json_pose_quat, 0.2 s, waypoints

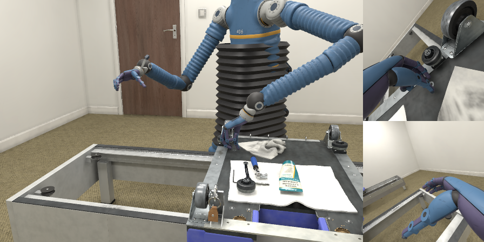R 841 -1 278, 25 85 -47, 97 -24 9, 116, tips 15 -27 139, 23 111 142, 6 111 142, -11 111 137. L 535 463 22, -2 2 -100, -71 71 3, 21, tips 15 -24 144, 24 -59 142, 6 -60 142, -9 -32 71. Camera 1417 1496 517, -49 -83 -27, -86 51 -2
{"right": {"position": [0.841, -0.001, 0.278], "rotation": [0.286, -0.661, -0.547, -0.427], "gripper": 0.116, "thumb": [0.015, -0.027, 0.139], "index": [0.023, 0.111, 0.142], "middle": [0.006, 0.111, 0.142], "ring": [-0.011, 0.111, 0.137]}, "left": {"position": [0.535, 0.463, 0.022], "rotation": [0.007, 0.382, -0.924, -0.014], "gripper": 0.021, "thumb": [0.015, -0.024, 0.144], "index": [0.024, -0.059, 0.142], "middle": [0.006, -0.060, 0.142], "ring": [-0.009, -0.032, 0.071]}}

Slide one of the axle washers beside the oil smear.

{"right": {"rotation": [0.286, -0.660, -0.547, -0.427]}, "left": {"position": [0.534, 0.464, 0.020], "rotation": [0.016, 0.382, -0.923, -0.040], "thumb": [0.015, -0.023, 0.144]}}
